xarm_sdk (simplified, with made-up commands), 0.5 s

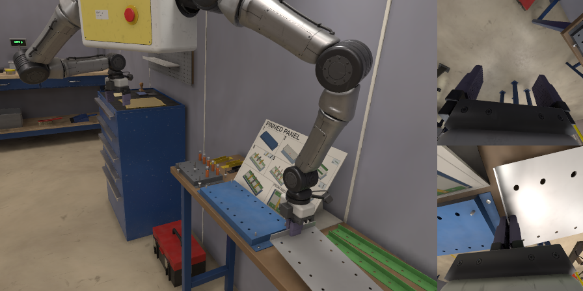R 85 -502 64, -1 -1 -100, -52 -85 1, 4. L 265 411 291, 0 0 -100, 0 -100 0, 94. Base. Camera -724 -710 625, 81 48 -35, 52 -85 3
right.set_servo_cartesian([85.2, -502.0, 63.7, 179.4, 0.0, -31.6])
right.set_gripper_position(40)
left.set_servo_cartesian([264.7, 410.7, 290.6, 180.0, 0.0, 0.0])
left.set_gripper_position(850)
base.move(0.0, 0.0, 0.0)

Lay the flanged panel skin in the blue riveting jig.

right.set_servo_cartesian([84.6, -501.5, 72.2, 177.9, 0.1, -31.6])
right.set_gripper_position(0)
left.set_servo_cartesian([264.5, 410.6, 290.5, 180.0, 0.0, 0.0])
